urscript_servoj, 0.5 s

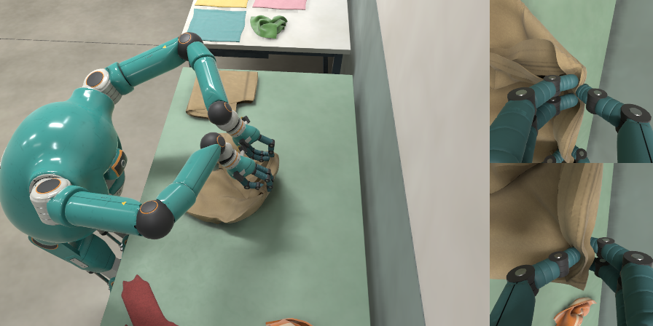R joints 120 48 -84 98 -116 76 -97, 631 -47 979, 62 0 -78, 78 -1 62, 0, tips 0 2 140, 12 16 145, -12 15 146. L joints 126 52 -92 98 -111 70 81, 637 73 993, 62 1 -79, 79 0 62, 0, tips 0 13 143, 12 -1 144, -12 0 142. Torso joints 411. Base. Camera 666 -918 2099, -7 65 -75, 100 7 -3
servoj([2.0958, 0.8394, -1.4699, 1.7123, -2.0260, 1.3216, -1.6921]) # right
rq_move(255) # right
set_thumb([0.000, 0.002, 0.140]) # right
set_index([0.012, 0.016, 0.145]) # right
set_middle([-0.012, 0.015, 0.146]) # right
servoj([2.2034, 0.9101, -1.6002, 1.7176, -1.9294, 1.2297, 1.4096]) # left
rq_move(255) # left
set_thumb([0.000, 0.013, 0.143]) # left
set_index([0.012, -0.001, 0.144]) # left
set_middle([-0.012, 0.000, 0.142]) # left
set_torso([0.411])
set_base([0.000, 0.000, 0.0000])

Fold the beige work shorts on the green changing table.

servoj([2.0399, 0.7742, -1.4838, 1.5170, -2.0055, 1.2339, -1.8204]) # right
set_thumb([0.000, 0.018, 0.128]) # right
set_index([0.012, -0.004, 0.136]) # right
set_middle([-0.012, -0.005, 0.136]) # right
servoj([2.1423, 0.8291, -1.6294, 1.5239, -1.9044, 1.1388, 1.3055]) # left
set_thumb([0.000, -0.010, 0.130]) # left
set_index([0.012, 0.016, 0.135]) # left
set_middle([-0.012, 0.013, 0.135]) # left
set_base([0.000, 0.000, 0.0001])
